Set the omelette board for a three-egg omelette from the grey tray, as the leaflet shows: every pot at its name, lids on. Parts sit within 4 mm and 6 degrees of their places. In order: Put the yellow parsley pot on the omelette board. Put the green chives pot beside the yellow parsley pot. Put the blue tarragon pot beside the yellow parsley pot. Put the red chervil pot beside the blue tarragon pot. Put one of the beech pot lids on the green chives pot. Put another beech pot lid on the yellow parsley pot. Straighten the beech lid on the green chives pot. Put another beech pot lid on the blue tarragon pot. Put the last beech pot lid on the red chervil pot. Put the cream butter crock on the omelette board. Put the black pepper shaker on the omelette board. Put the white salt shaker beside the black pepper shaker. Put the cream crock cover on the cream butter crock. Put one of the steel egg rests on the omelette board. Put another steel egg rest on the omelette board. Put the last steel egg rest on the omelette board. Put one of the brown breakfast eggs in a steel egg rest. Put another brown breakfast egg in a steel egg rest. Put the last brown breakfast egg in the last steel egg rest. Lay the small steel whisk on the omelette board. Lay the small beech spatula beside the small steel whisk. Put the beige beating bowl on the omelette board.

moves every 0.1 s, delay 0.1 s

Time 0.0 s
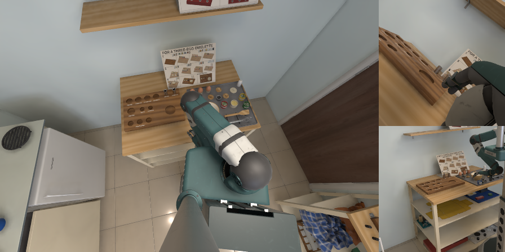C567 R508727319472588539458453577096t515488623i521606624m504606625e505631332

hold
Rm500498500
Ri498500500m500481499
Ri496500500m500456485
Ri495500500m501445462
Rm502460457
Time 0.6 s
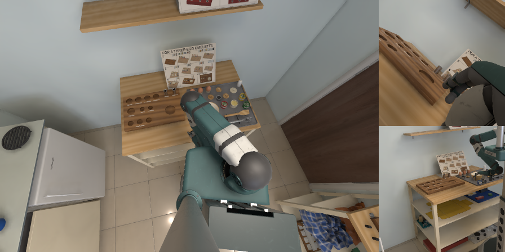C567 R508727319472588539458453577085t515488623i518605624m504571617e505631332

Ri498500500m502483470
Rm501496488
Rm500499494
Rm500500495
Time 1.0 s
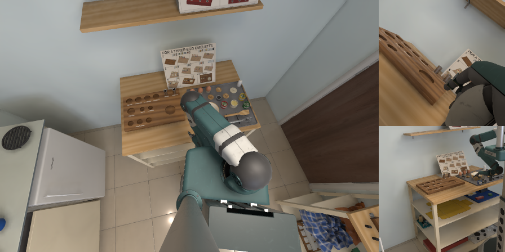C567 R508727319472588539458453577071t515488623i516605624m506543579e505631332

B497500505
B488500519
B476499537
B466498552
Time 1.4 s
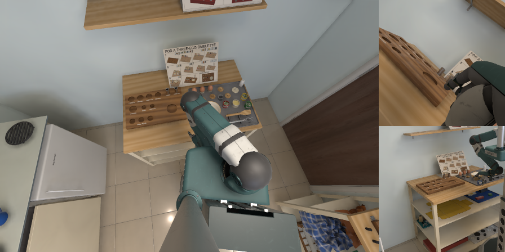C567 R508728318472588538458453578072t515488623i516606624m506543574e506631332

B460498561
R500500499 B458498563
B460498562
B466498553
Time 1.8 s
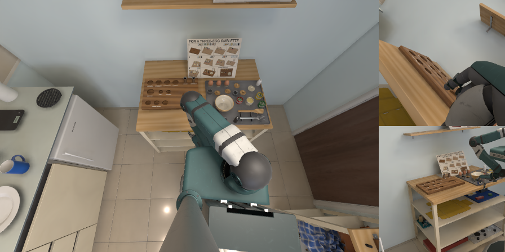C567 R508728319472588538458453577072t515488623i516606624m506543574e508631335

B475499539
B486499520
hold
R501500502
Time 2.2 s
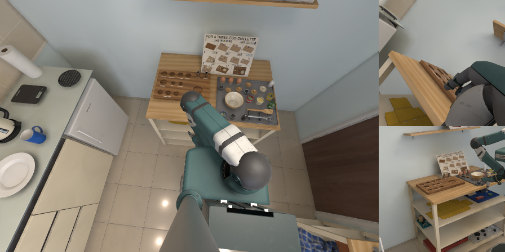C567 R508727320472588539458453577072t515488623i516606624m506543574e506631333

hold
hold
B500500500
B503500505
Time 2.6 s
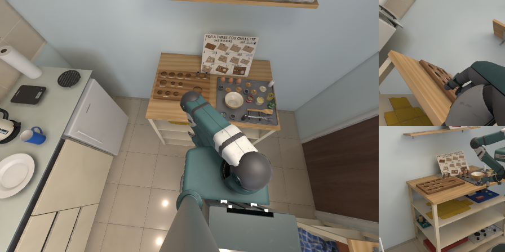C567 R508727319472588539458453577072t515488623i516606624m506543574e505631332

B512500517
B523501533
B534502549
B542502561
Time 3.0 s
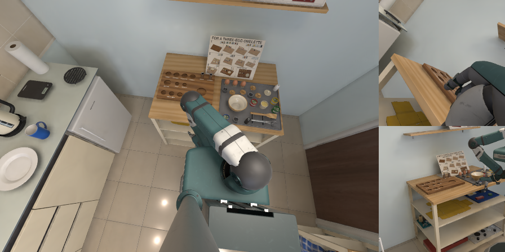C567 R508727320472588539458453577072t515488623i516606624m506543574e505631333

R499500501 B548503567
R499500500 B550503571
B550503571
B546503565
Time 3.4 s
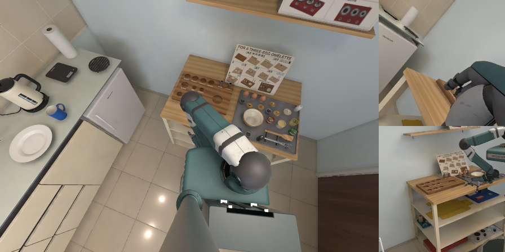C567 R508727319472588538458453577072t515488623i516606624m506543574e507631330

B540503557
B531502543
B520501526
B509501511
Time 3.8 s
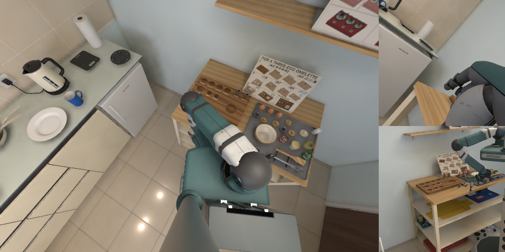C567 R508727319472588538458453577072t515488623i516606624m506543574e506631331

R501499499
hold
hold
hold
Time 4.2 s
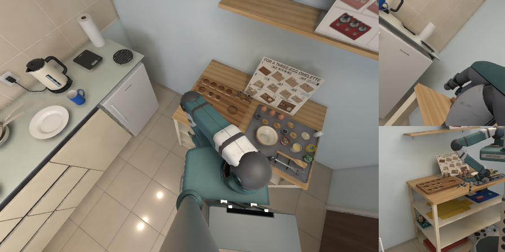C567 R508727319472588539458453577072t515488623i516606624m506543574e505631332

B500500500
R500503500e500504500
R500509500e500510500
R500516500e500516500
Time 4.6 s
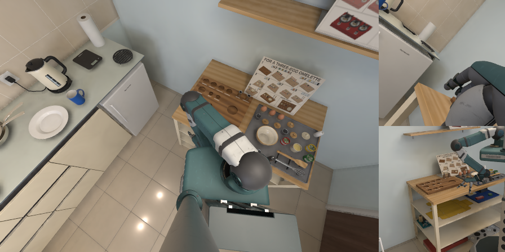C567 R508727319472588539458453577072t515488623i516606624m506543574e505631332

R500522500e500522499
R500527500e501526499
R500526500e501525499
R500521500e500521500
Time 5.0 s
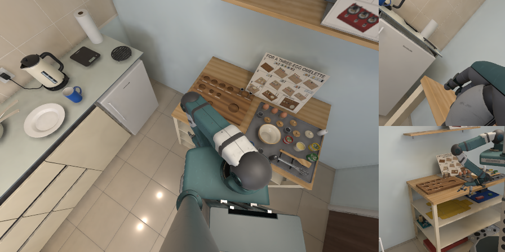C567 R508729319472588539458453577072t515488623i516606624m506543574e505631332

R500520500e500521500
R500521500e500521500
R500520500e500520500
R500519500e500520500
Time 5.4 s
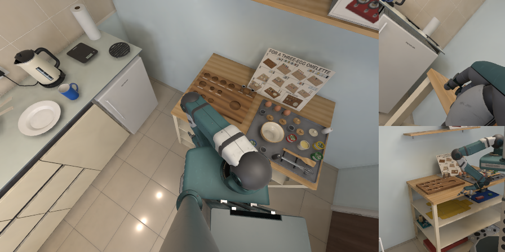C567 R508729319472588539458453577072t515488623i516606624m506543574e506632332

R500522500e500522500
R500521500e500522500
R500522500e500522500
R500520500e500520500
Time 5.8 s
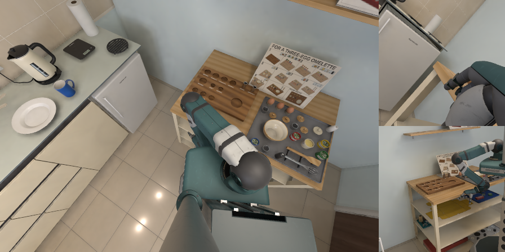C567 R508729319472588539458453577072t515488623i516606624m506543574e506631332

R500515500e500516501
R500508500e499510501
hold
hold
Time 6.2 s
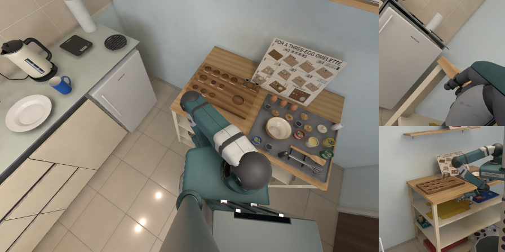C567 R508727319472588539458453577072t515488623i516606624m506543574e505631332

hold
hold
hold
R503497505500502500500t500511501i500489501
R507493512499505499500t500512501
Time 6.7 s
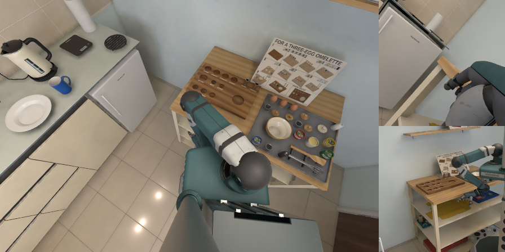C567 R508727319472588539458453577072t515488623i516606624m506543574e505631332

R512488521498508499500t500514501i500486501
R516484530498511499500t500504501i500495501
R520479537498512499500t500515501i500484501m500500498
R524476541498513498500t500504500i500497500m500500499
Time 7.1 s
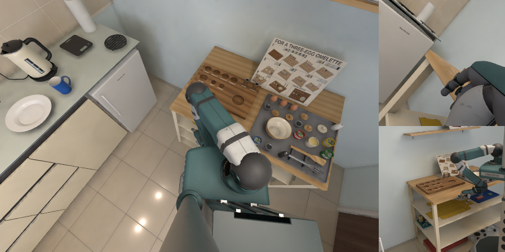C567 R513722328478589539466455583050t515502625i516590626m506543574e513621338

R526476541497513498500t500514499i500487499m500500498
R528475540497513499500t500497499i500505499m500500501
R530474539497512499500
R532474537497512498500
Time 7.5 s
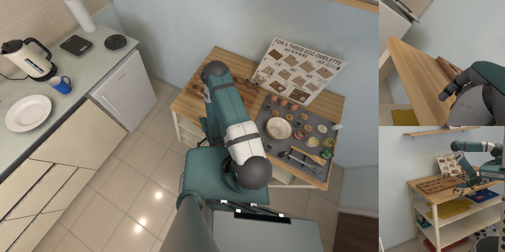C567 R522713343486591539480459589034t515512625i515580626m506544573e528599343

R535474537497512499500t497499500
R537475534497511499500t498501500
R538474531497511499500
R540474528496511499500
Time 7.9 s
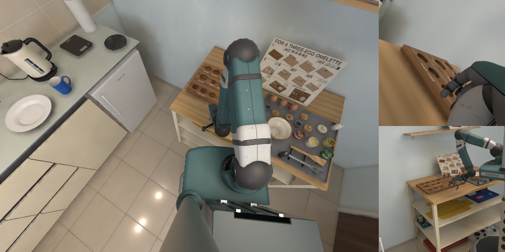C567 R537701360494593536497464593045t515505624i515587625m506543574e543577339

R544474524496511499500
R546475519497511499500
R548476515497512500500
R550476511497512500500
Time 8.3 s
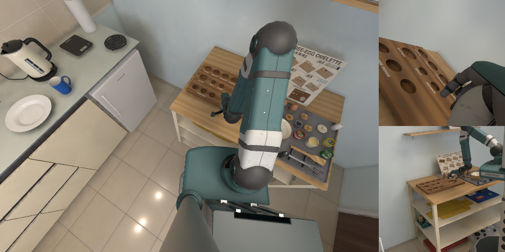C567 R555690371501595532512469594045t515505624i516588625m506543574e555561329

R551476508497512500500
R552477505497511500500
R552477503497511500500
R552477502497511500500
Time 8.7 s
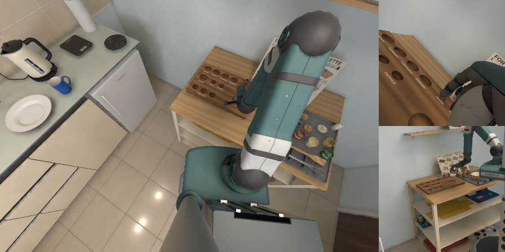C567 R576680375505596527528473592045t515505624i516588625m506543574e565551318

R552478500497511500500
R553478498497511500500
R553479496497511501500
R553479494497511501500
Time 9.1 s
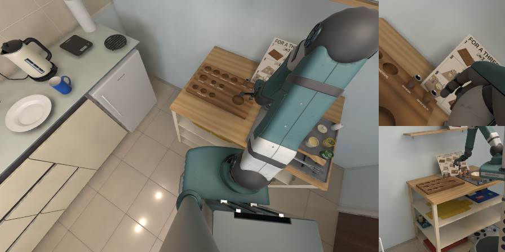C567 R597671375508597522543477587045t515505624i516588625m506543574e571544308

R553479493497510500500
R553479491498510500500
R552480489498510501500
R552480488498510501500
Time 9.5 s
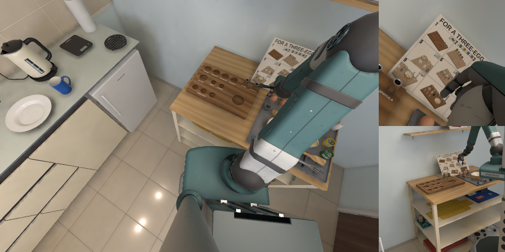C567 R619662373509598516556481580045t515505624i516588625m506543574e575541300

R552481486498510501500
R551481483498510501500
R550481481498509501500
R549481479497509501500
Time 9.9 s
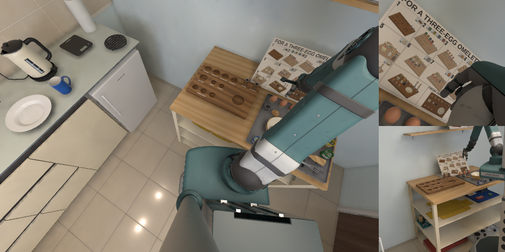C567 R640654367509599512568485572045t515505624i516588625m506543574e579540295

R549481476498509501500
R548481474498509501500
R547481472498509502500
R545481471498509502500
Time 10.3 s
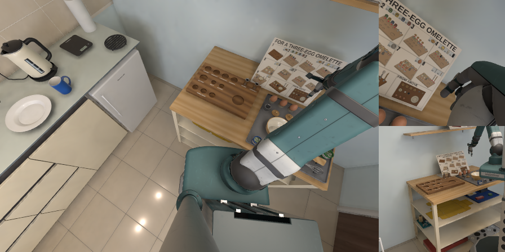C567 R661645358508599508577489562045t515505624i516588625m506543574e584540290

R544482469499509501500
R543482468499509501500
R543482466498509502500
R542484465498509502500
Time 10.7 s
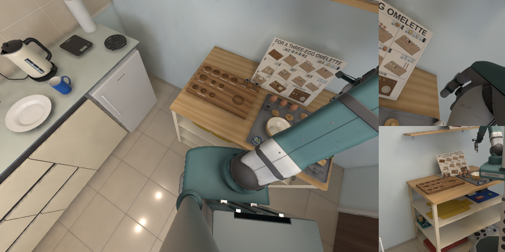C567 R679638346506600505585492551045t515505624i516588625m506543574e589541286

R542490464499508501500
R542496463499508501500
R540508464499508502500
R538519466499507502500
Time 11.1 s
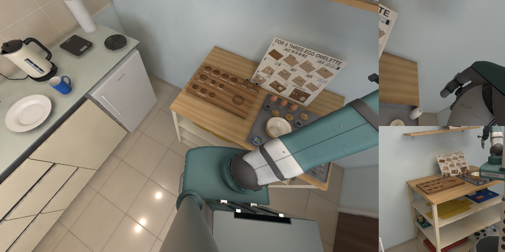C567 R697633332503600502591496540045t515505624i516588625m506543574e597545283

R533531471499506501500
R527540476499505500500
R520547481500504500500
R515551485500503500500
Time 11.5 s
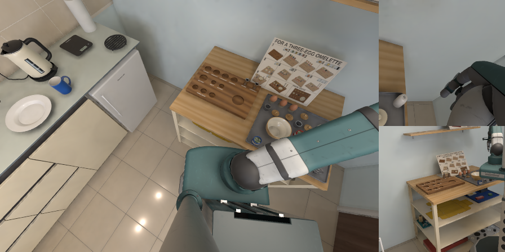C567 R710643321501600501595499532045t515505624i516588625m506543574e609555281

R511553489500502500500
R509553491
R506554494500501500500
R504553496
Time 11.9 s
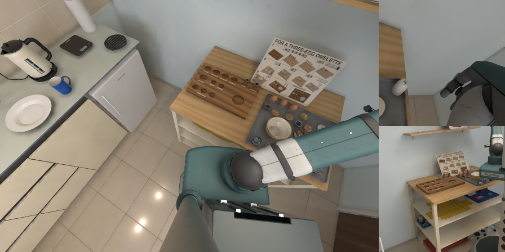C567 R716667315500600500596500528045t515505624i516588625m506543574e618567282

R502548498
R501542498
R500531499
R500520500
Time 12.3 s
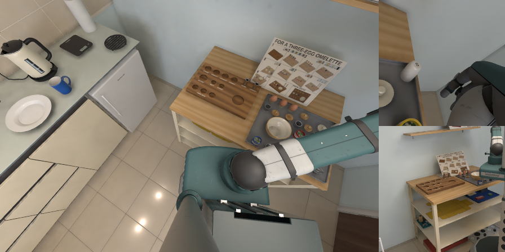C567 R717688313499600500596501528045t515505624i516588625m506543574e625580283

R500509500
R500503500500500500500
hold
hold
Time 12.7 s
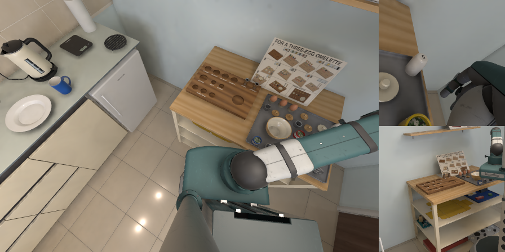C567 R718694313500600500596500528045t515505624i516588625m506543574e626584283

R499504498
R498510497
R497517495500501500500
R497522495
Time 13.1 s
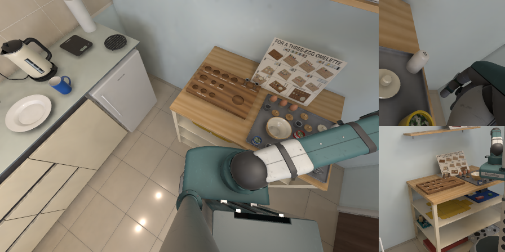C567 R717697313500600500596500527045t515505624i516588625m506543574e627585283

R498523496
R499519498
R499515499
R500510499
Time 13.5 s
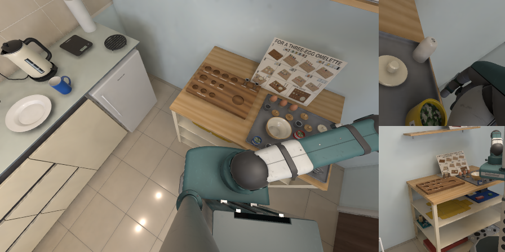C567 R716705311500600500596500527045t515505624i516588625m506543574e628591283

R500505500
R500501500
hold
hold
Rt500504500i499494500
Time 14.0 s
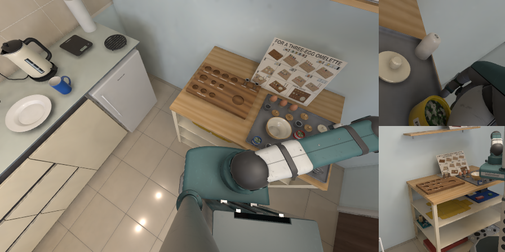C567 R716707311500600500596500527045t515505624i516588625m506543574e629593283

hold
Rt500504500i500495500
Rt500504500i500495500
Rt500504500i500495500
Rt500504500i500495500
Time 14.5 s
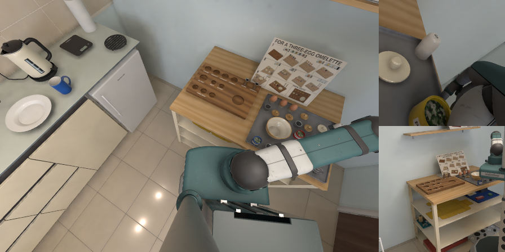C567 R716707311500600500596500527037t515510624i515581625m506543574e629593283

Rt500504500i500495500
Rt500504500i500495500
Rt500499500i500495500
Rt501504500
Rt501509499i501492499m500500497
Rt501515498i502489498
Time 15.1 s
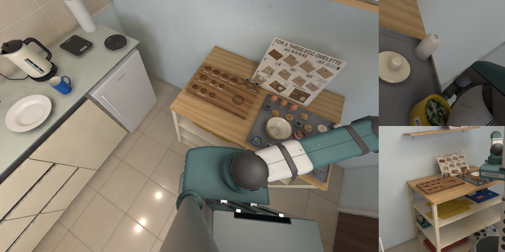C567 R716707311500600500596500527031t515513624i515574626m506543574e629593283

Rm500500497
Rt501515498i502486497m500500497
Ri501486497m500500497
Rm500500497
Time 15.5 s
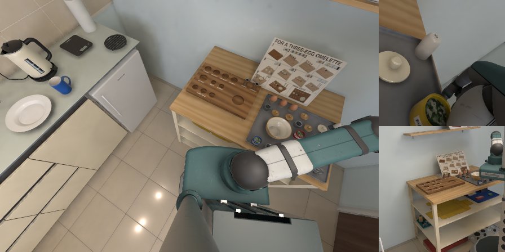C567 R716707311500600500596500527029t515515624i516574626m506544570e629593283

Rm500500497
R500496500
R500489500m500500497
R497480503
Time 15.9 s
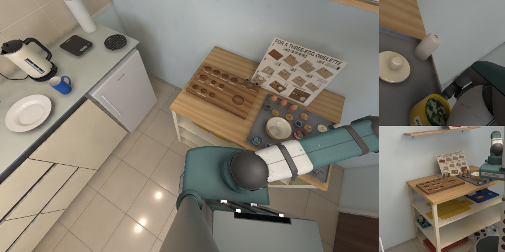C567 R716707311500600500596500527029t515515624i515574625m506544566e629593283

R490473508500498500500
R480474517500496500500m500501498
R469483528500494501500
R461490535500492501500
